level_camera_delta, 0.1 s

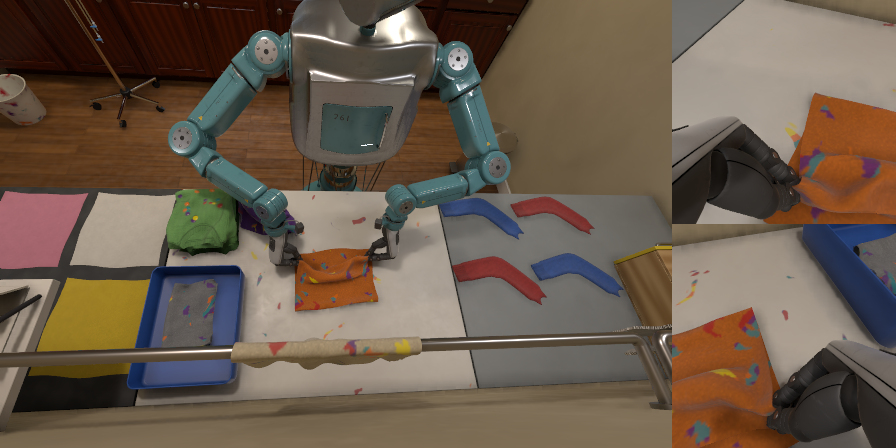R -38 878 313, 62 78 2, -56 47 -68, 0, tips 15 44 124, 22 51 126, 4 45 124. L 180 877 333, -62 78 -10, -68 -47 57, 0, tips 14 -45 123, 22 -50 126, 4 -43 123. Base. Camera 905, 8 89 45, 100 -9 0

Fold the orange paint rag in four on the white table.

R500500501501500500500t505532482i496475487m501490494 L500500500501500500500t505469482i496524487m501509494 B500500500
